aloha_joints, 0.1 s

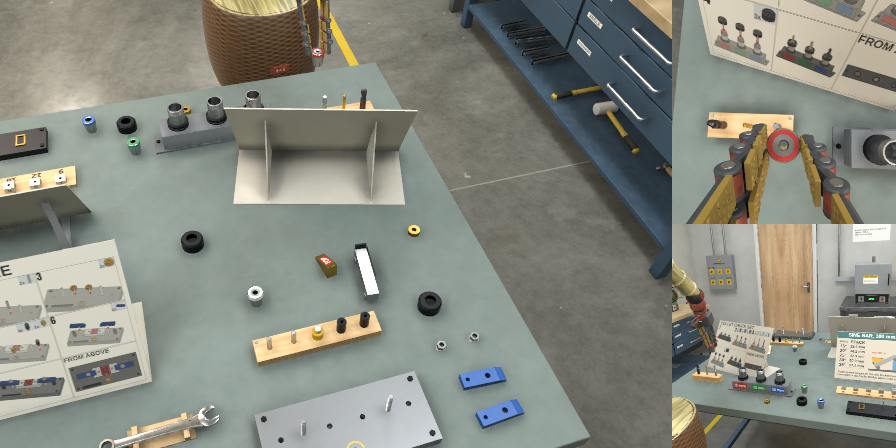R joints 0 -13 32 111 1 31 -1, 529 2 234, 33 0 -95, 1 -100 0, 31. Torso joints 261. Base. Camera 1791 -471 1146, -59 26 -76, 36 93 4
[0.004, -0.228, 0.553, 1.936, 0.014, 0.548, -0.020, 0.23, 0.261, 0.000, 0.000, 0.000]

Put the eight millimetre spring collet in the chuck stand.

[0.120, -0.234, 0.555, 1.943, -0.006, 0.539, -0.001, 0.16, 0.261, 0.000, 0.000, 0.000]
